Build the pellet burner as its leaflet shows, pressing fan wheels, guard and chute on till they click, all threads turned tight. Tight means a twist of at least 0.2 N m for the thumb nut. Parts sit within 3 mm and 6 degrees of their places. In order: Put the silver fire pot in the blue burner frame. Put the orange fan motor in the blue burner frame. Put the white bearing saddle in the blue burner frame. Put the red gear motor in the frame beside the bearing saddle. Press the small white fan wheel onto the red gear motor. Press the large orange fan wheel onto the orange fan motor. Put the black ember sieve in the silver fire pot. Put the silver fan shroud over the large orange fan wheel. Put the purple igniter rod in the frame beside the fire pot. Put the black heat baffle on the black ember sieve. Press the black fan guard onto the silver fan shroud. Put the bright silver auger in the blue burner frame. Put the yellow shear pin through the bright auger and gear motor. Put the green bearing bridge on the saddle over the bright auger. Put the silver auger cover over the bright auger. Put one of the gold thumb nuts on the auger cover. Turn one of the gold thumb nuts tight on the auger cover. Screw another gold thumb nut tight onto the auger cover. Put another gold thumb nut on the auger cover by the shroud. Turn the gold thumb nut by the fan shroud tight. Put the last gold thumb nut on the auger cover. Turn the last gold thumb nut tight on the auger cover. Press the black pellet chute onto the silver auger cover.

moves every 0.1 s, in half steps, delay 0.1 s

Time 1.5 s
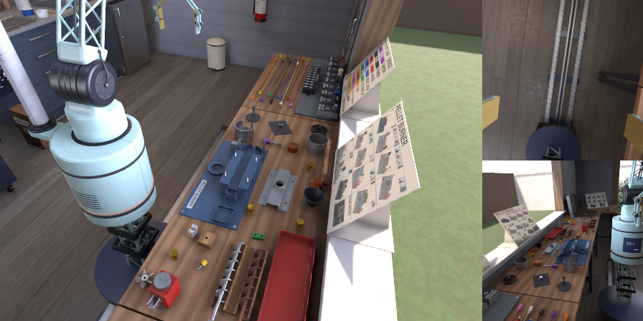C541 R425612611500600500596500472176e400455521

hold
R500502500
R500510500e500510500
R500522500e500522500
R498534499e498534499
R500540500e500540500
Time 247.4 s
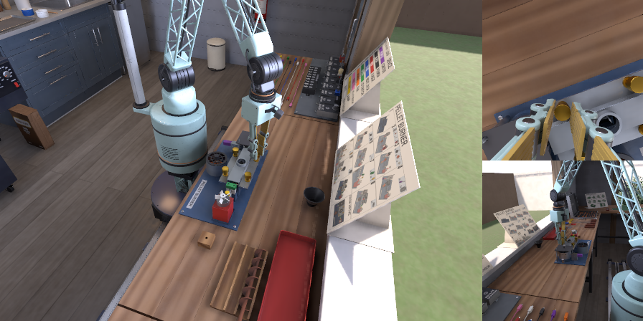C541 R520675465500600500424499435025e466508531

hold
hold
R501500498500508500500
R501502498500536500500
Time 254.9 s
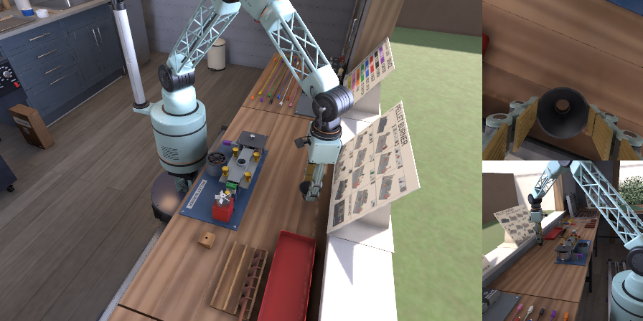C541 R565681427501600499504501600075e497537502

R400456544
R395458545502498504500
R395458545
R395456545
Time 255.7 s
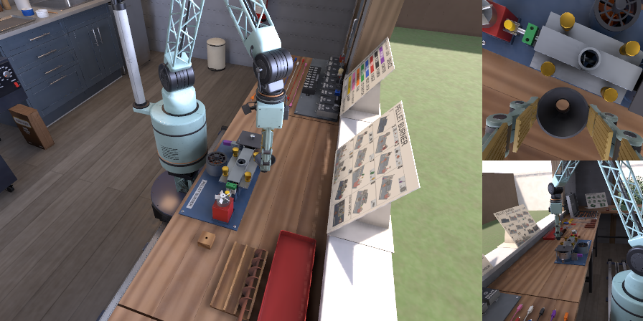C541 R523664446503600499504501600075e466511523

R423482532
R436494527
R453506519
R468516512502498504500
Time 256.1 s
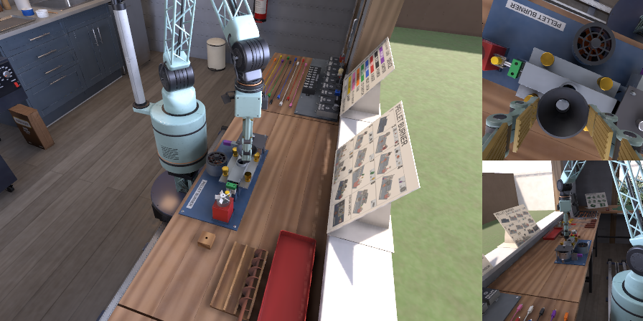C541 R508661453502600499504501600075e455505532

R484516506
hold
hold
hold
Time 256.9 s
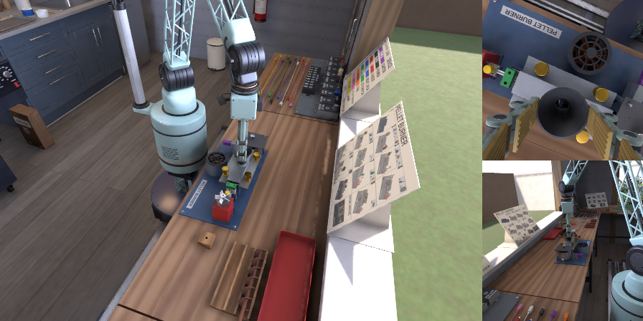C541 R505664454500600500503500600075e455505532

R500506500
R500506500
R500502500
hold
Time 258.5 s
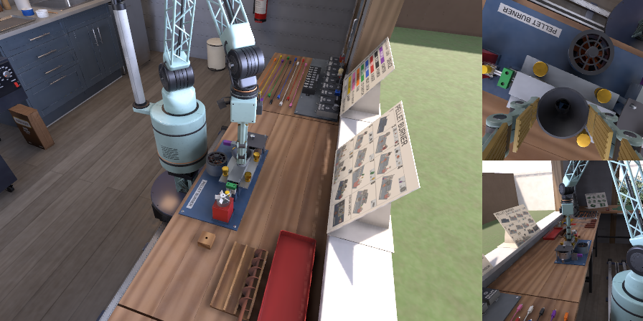C541 R505666454500600500503500600075e456506530

hold
hold
R500516500
R500510500
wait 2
R500504500
R500498500
R500496500
hold
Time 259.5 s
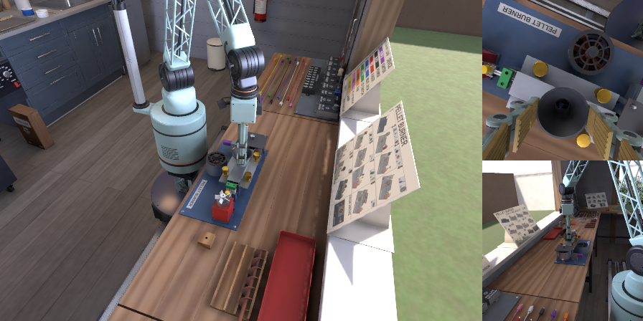C541 R505667454500600500503500600075e456506530

hold
R500496500500500500525
hold
hold
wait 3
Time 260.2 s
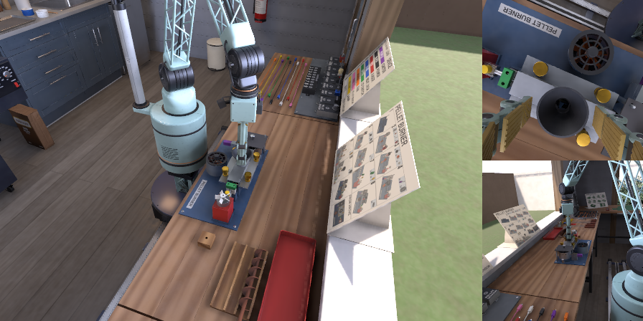C541 R505666454500600500503500600100e455506531

R500492500
R500476500
R500450500
R500426500
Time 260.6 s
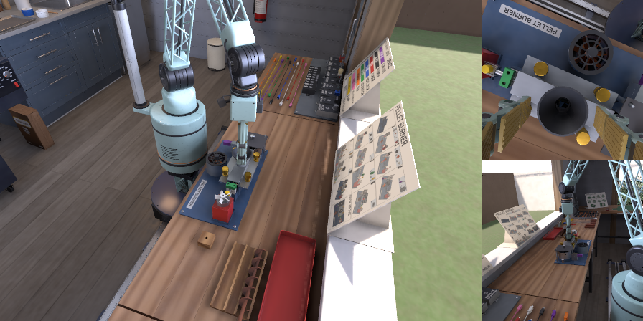C541 R505664454500600500503500600100e455505532

R499412502
R499406502
R500412500
R500422500
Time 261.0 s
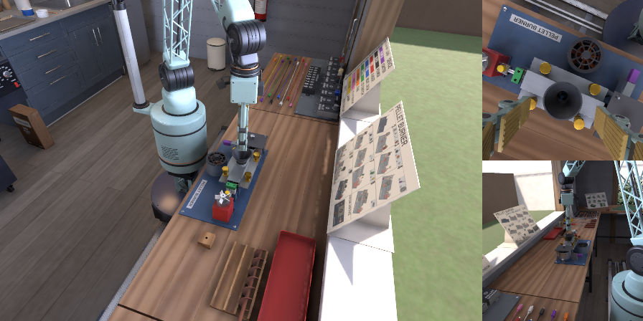C541 R505647454501600499503501600100e449501540

R501438498
R500454500
R500470500
hold
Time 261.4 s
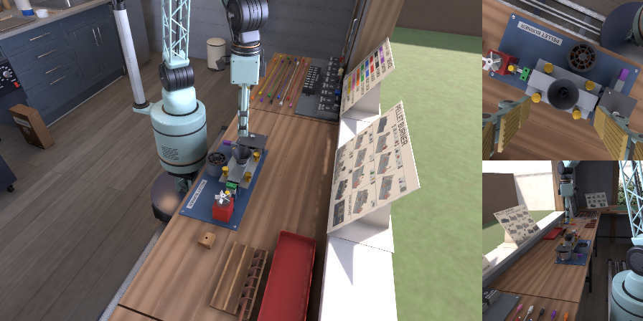C541 R505633454501600499503501600100e446499546

hold
hold
hold
hold
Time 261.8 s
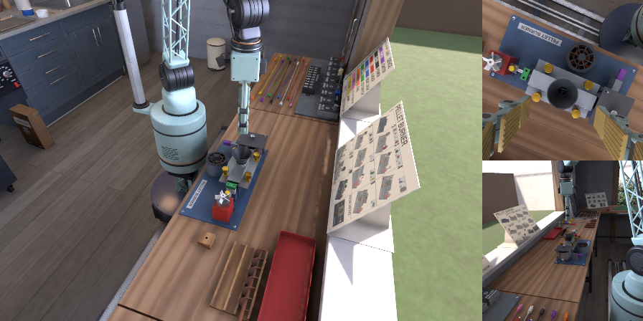C541 R505631454500600500503500600100e446499546

hold
hold
hold
hold
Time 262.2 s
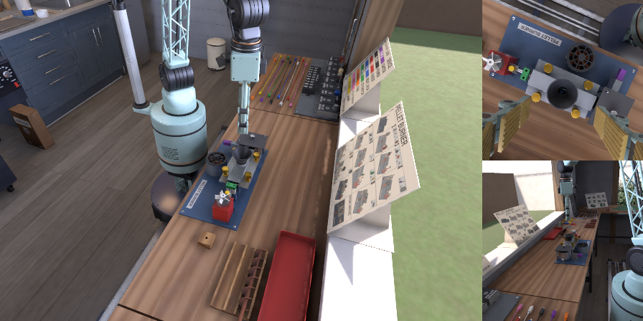C541 R505631454500600500503500600100e446499546

hold
hold
hold
hold
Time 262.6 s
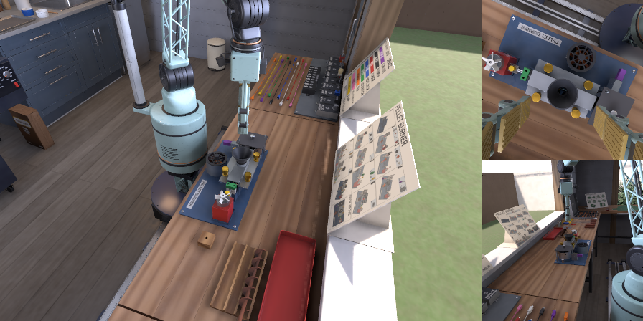C541 R505631454500600500503500600100e446499546

done
